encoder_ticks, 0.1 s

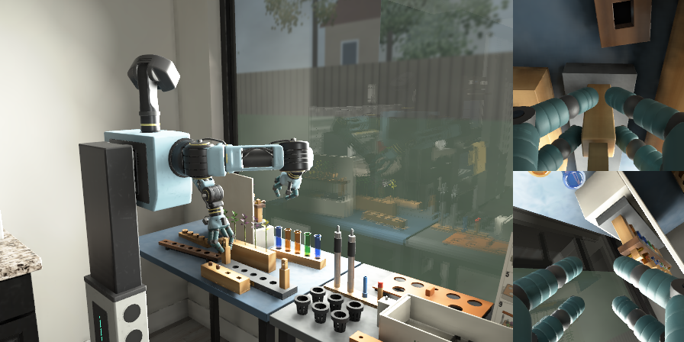R joints 92 45 -103 87 119 -39 -101, 597 -95 286, 30 64 -70, -66 67 33, 23, tips 19 -20 131, 19 19 131, -19 19 131, -19 -20 131. L joints 91 21 -129 109 -103 39 92, 355 18 82, -1 -25 -97, 100 0 -1, 4, tips 19 12 128, 19 -8 127, -19 -19 130, -19 19 130. Torso joints 808. Base. Camera -636 -1184 673, 69 70 -18, 71 -71 -2
3098,2562,880,3032,3404,1599,898,23,19,-20,131,19,19,131,-19,19,131,-19,-20,131,3082,2289,582,3284,875,2491,3089,4,19,12,128,19,-8,127,-19,-19,130,-19,19,130,808,0,0,2048

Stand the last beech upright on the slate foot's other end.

3097,2562,881,3031,3404,1599,897,23,19,-20,132,19,19,131,-19,20,132,-19,-20,131,3079,2289,581,3282,871,2489,3091,4,19,12,128,19,-8,127,-19,-8,126,-19,7,126,808,0,0,2048
